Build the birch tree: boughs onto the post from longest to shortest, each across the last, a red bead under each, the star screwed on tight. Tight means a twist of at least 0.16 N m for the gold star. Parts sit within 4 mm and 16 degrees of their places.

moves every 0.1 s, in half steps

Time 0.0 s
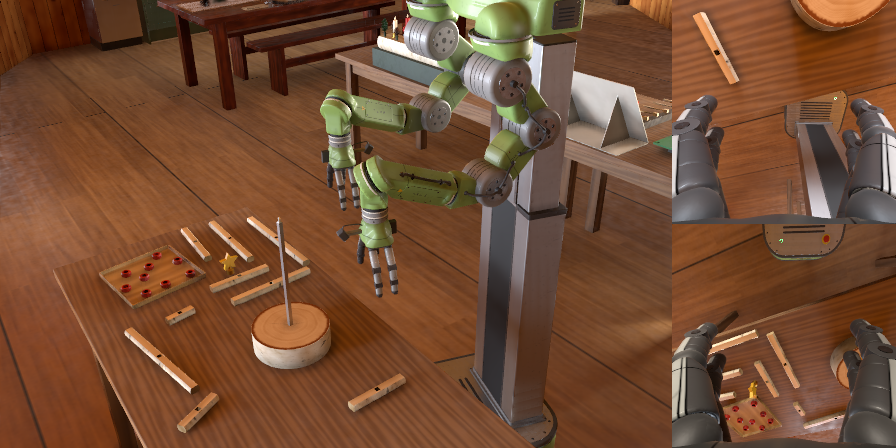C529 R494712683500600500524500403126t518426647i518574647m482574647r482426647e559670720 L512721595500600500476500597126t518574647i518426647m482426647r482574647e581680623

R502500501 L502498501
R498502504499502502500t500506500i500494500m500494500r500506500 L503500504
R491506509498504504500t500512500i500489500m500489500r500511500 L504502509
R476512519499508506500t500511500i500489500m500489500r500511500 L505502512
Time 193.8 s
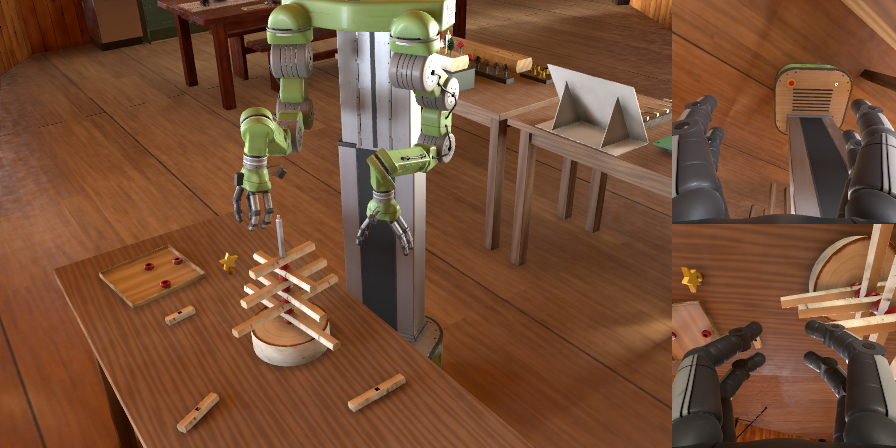C529 R432710648483598488555499417041t518471647i518529646m482529647r482472646e455682722 L523756687500600500412500547126t518574647i518426647m482426647r482574647e568707749

R403534562493510512500
R404540560493510512500
R408544557495510513500
R411546556495510513500
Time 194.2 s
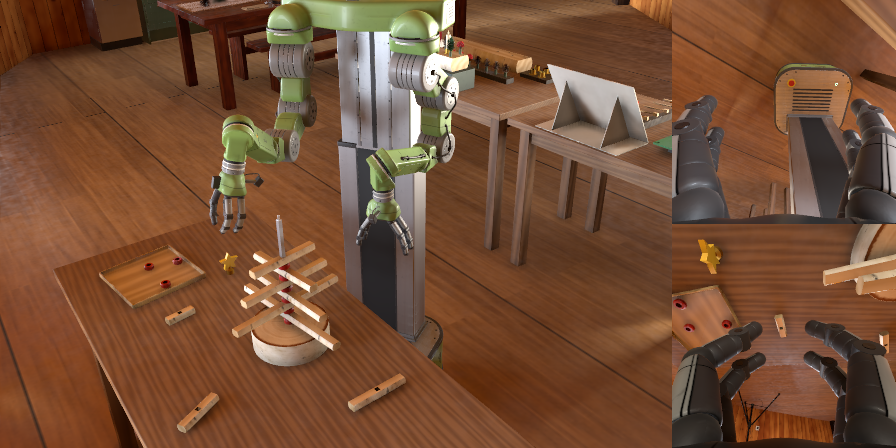C529 R412718659475596485550500413041t518471647i518529646m482529647r482472646e450693732 L523756688500600500412500547126t518574647i518426647m482426647r482574647e568707748

R411548556494508515500
R412550557492508514500
R415550557493508512500
R413550556495510513500
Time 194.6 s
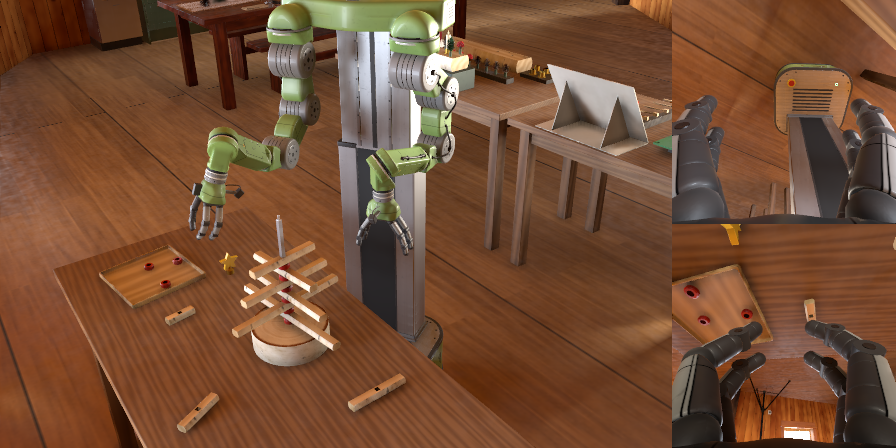C529 R394729670466592482545499411041t518471647i518529646m482529647r482472646e448703742 L523756688500600500412500547126t518574647i518426647m482426647r482574647e568707748

R413550556494510515500
R413550556494508515500
R413550556494508515500
R413550556494510515500
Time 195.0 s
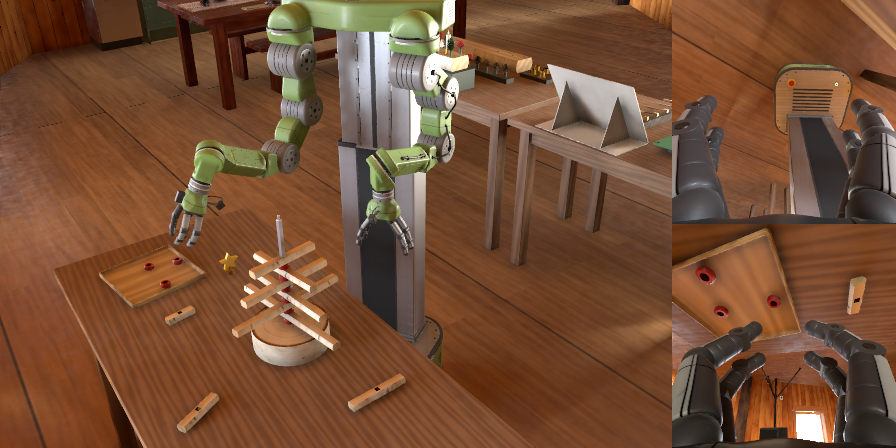C529 R375739681456588481539500408041t518471647i518529646m482529647r482472646e447710750 L523756688500600500412500547126t518574647i518426647m482426647r482574647e568707748

R414550554494510515500
R414550554495508513500
R413552556495508513500
R413550556494510515500
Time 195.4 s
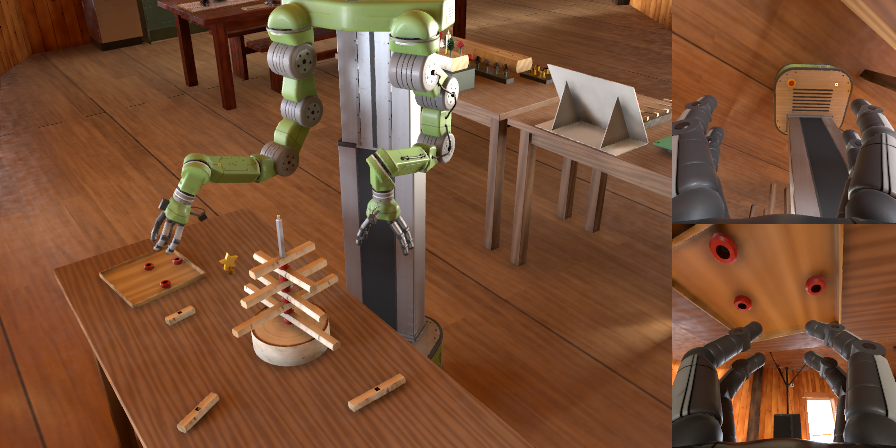C529 R357750693447583481533500406041t518471647i518529646m482529647r482472646e446713754 L523756688500600500412500547126t518574647i518426647m482426647r482574647e568707748

R414548554494510515500
R424544548495508513500
R435538540498506512500
R454526530500504509500
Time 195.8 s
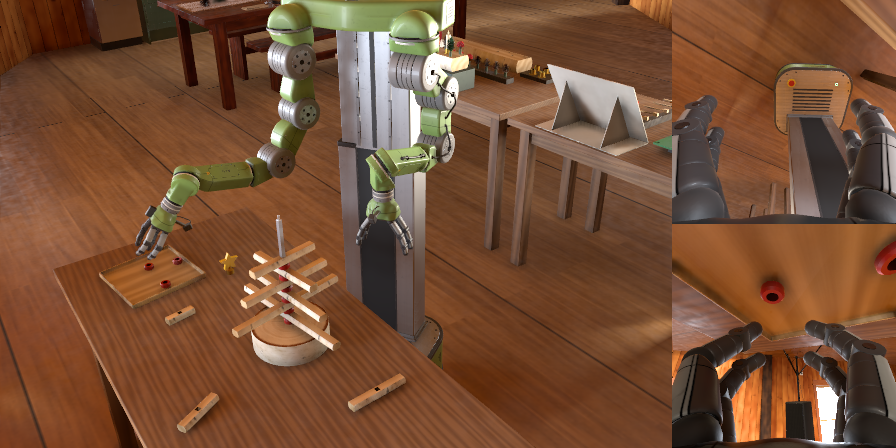C529 R341759702440578482528500404041t518471647i518529646m482529647r482472646e443715756 L523756688500600500412500547126t518574647i518426647m482426647r482574647e568707748

R472516519499502506500
hold
hold
R502498501
hold
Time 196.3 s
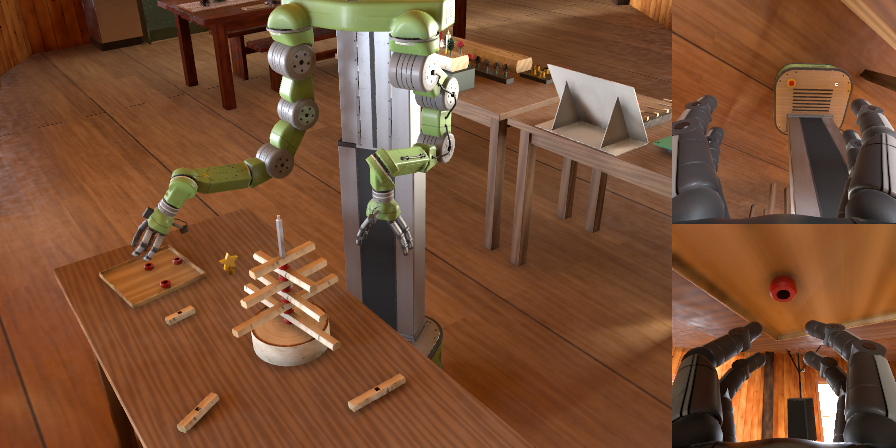C529 R339760703438577482527500404041t518471647i518529646m482529647r482472646e442716757 L523756688500600500412500547126t518574647i518426647m482426647r482574647e568707748

R500500500
R503510499
R503522499
R504538502
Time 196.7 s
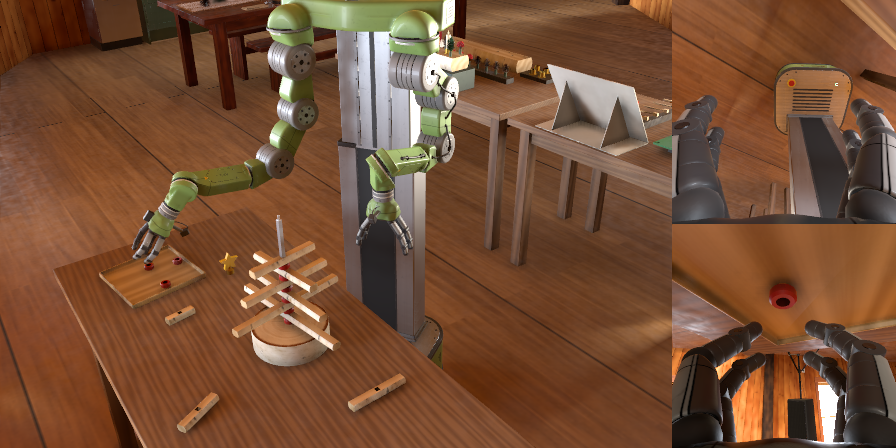C529 R339763703438577482527500404041t518471647i518529646m482529647r482472646e442716756 L523756688500600500412500547126t518574647i518426647m482426647r482574647e568707748

R502546501
R502540501
R502526501
R504512502
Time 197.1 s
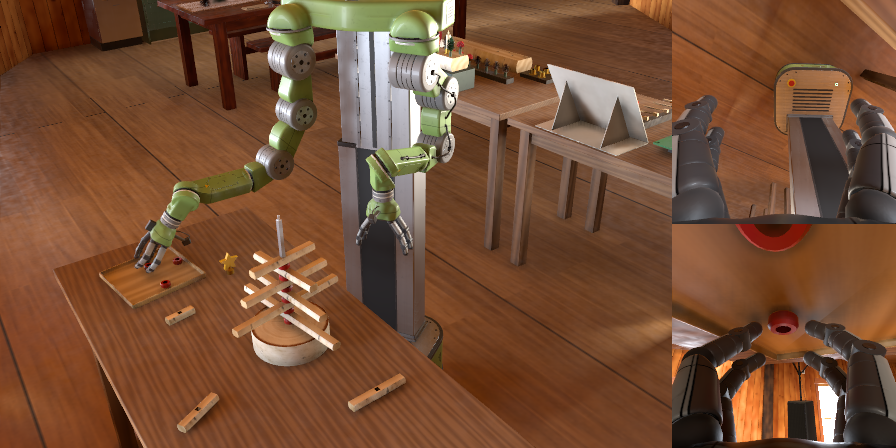C529 R339771703438577482527500404041t518472647i518529646m482529647r482472646e442717756 L523756688500600500412500547126t518574647i518426647m482426647r482574647e568707748

hold
R502500501
Rt500499500
Rt500503500i500498501m500496500r500502501
Rt500505500i500496501m500494500r500504501
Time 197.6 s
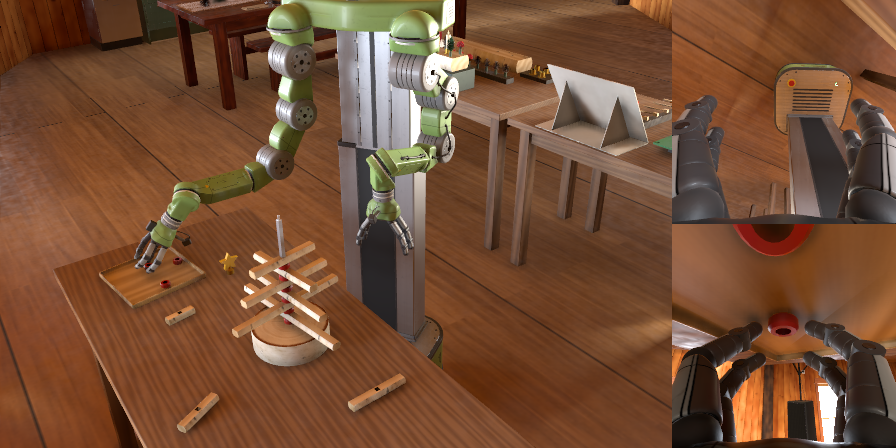C529 R339771703438576482527500404039t518473647i518528647m482527647r482472647e442717756 L523756688500600500412500547126t518574647i518426647m482426647r482574647e568707748

Rr500505500
Rt500506500i500495500m500494500r500506500
Rt500505500i500494500m500495500r500506500
Ri500494500
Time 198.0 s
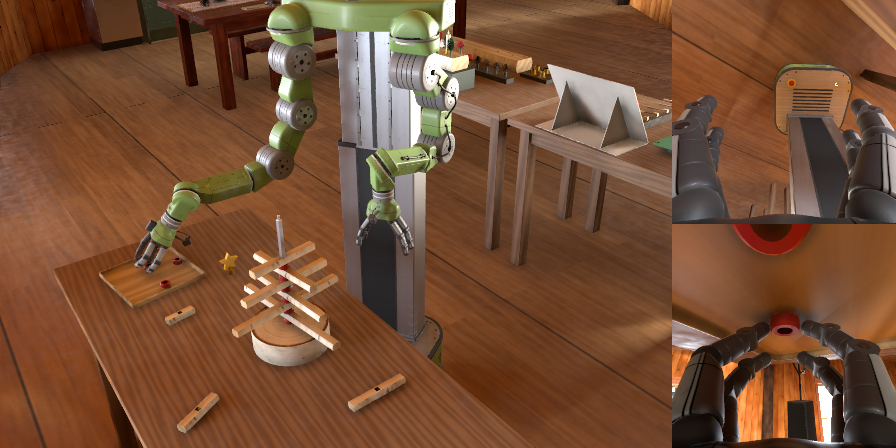C529 R339771703438576482527500404029t518480647i518524647m482521647r482479647e442717756 L523756688500600500412500547126t518574647i518426647m482426647r482574647e568707748

Rt500505499i500492498m500493498r500507498
Rt500507498i500489497m500490497r500510497
R501500503t500504499i500494498m500495498r500504498
R501490503m500499500r500501500
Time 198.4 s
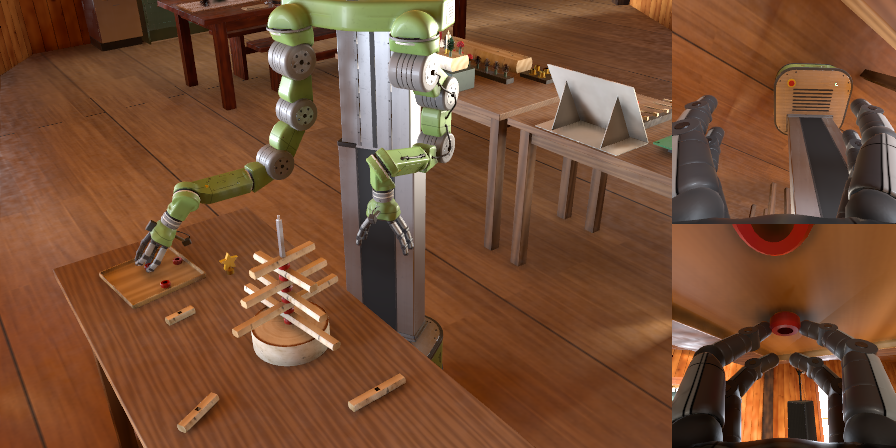C529 R339771703438577482527500404025t518481647i518522647m482513645r482486645e442717756 L523756688500600500412500547126t518574647i518426647m482426647r482574647e568707748

R502476501t500502499i500496499m500502501r500497501
R509454491i500497499m500503501r500497501
R521438482i500498500
R541428465t500502500m500502501r500498501
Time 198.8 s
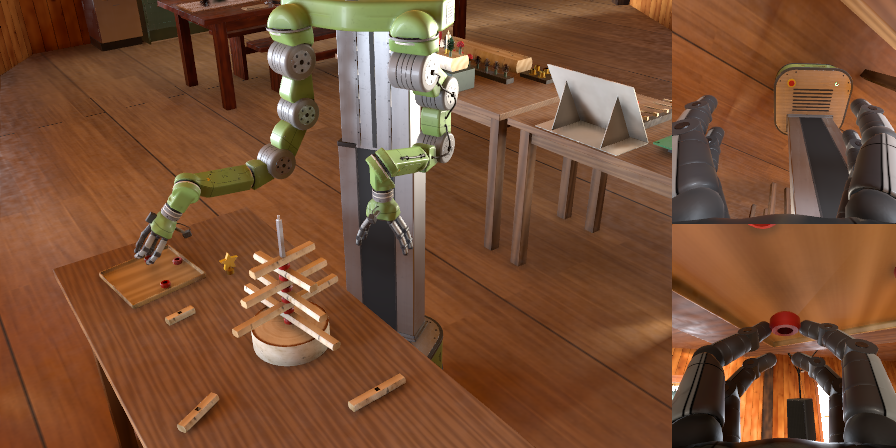C529 R342762701438576482527500404026t518481646i518523647m482516646r482483646e443716757 L523756688500600500412500547126t518574647i518426647m482426647r482574647e568707748

R560428453
R566426445
R567426443m500501500r500499500
R567428443t500501499
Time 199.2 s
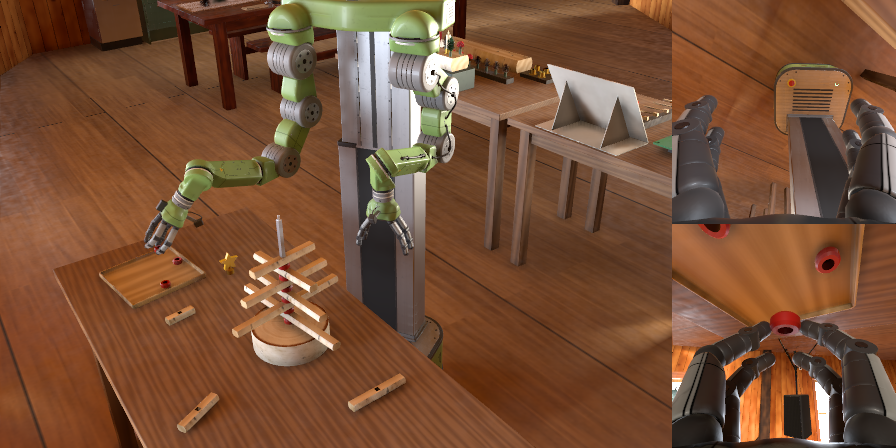C529 R355747690438576482527500404026t518481647i518523647m482517646r482482646e447715755 L523756688500600500412500547126t518574647i518426647m482426647r482574647e568707748

R569428444i500498499
R569428444
R569426444
R567426443t500502500i500497500
